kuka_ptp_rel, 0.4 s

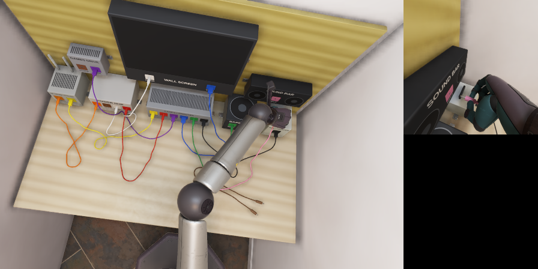R joints -6 64 -53 48 19 47 82, 778 -262 208, 45 0 -89, -2 -100 -1, 0, tips 18 37 106, 19 56 107, 7 45 63, -10 43 56, -22 42 51. Torso joints 616. Base. Camera 313 88 1158, 33 -7 -94, 11 -99 11

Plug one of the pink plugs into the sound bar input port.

PTP_REL {A1 0.31, A2 1.00, A3 -0.30, A4 -1.63, A5 0.06, A6 0.58, A7 1.34}
GRIP(0.1)
